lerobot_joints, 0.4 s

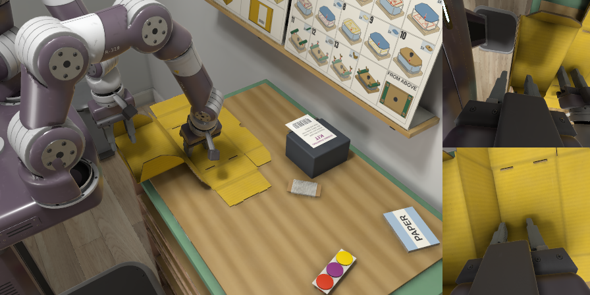R joints -8 23 57 80 60 29 -137, 407 -43 28, 1 43 -90, 100 -1 0, 43. L joints -54 7 28 123 0 22 143, 219 -34 141, 1 -1 -100, 100 -2 1, 39. Torso joints 751. Base. Camera 43 -857 814, 35 66 -67, 85 -52 -6
{"right_j1.pos": -8.2, "right_j2.pos": 23.0, "right_j3.pos": 57.5, "right_j4.pos": 79.6, "right_j5.pos": 60.1, "right_j6.pos": 29.3, "right_j7.pos": -137.0, "right_grip.pos": 46, "left_j1.pos": -54.4, "left_j2.pos": 6.9, "left_j3.pos": 28.2, "left_j4.pos": 122.9, "left_j5.pos": -0.3, "left_j6.pos": 21.6, "left_j7.pos": 143.3, "left_grip.pos": 41, "t1.pos": 750.8, "forward.pos": 0.0, "left.pos": 0.0, "turn_left.pos": 0.0}

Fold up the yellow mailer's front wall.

{"right_j1.pos": -8.5, "right_j2.pos": 23.6, "right_j3.pos": 58.3, "right_j4.pos": 78.8, "right_j5.pos": 60.9, "right_j6.pos": 28.6, "right_j7.pos": -137.9, "right_grip.pos": 46, "left_j1.pos": -46.2, "left_j2.pos": 1.0, "left_j3.pos": 26.4, "left_j4.pos": 127.2, "left_j5.pos": 0.1, "left_j6.pos": 25.2, "left_j7.pos": 109.5, "left_grip.pos": 39, "t1.pos": 750.0, "forward.pos": 0.2, "left.pos": 0.0, "turn_left.pos": 0.0}
